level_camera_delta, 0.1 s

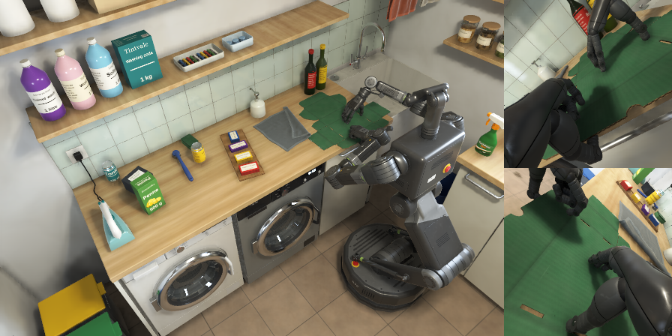R 500 1385 1714, -3 100 0, -82 -2 -57, 96, tips 16 -10 123, 21 106 124, 4 106 125, -13 107 122, -28 104 102. L 473 1397 1545, -22 92 32, 52 39 -76, 31, tips 16 -15 107, 16 -78 107, 6 -44 74, -10 -40 66, -21 -39 59. Base. Camera 1401, -5 72 70, 100 8 0

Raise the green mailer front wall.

R501512499500500497500t502502501m499501501 L493473509496500497499t500499500i500500500m500500499r500499500l501501500
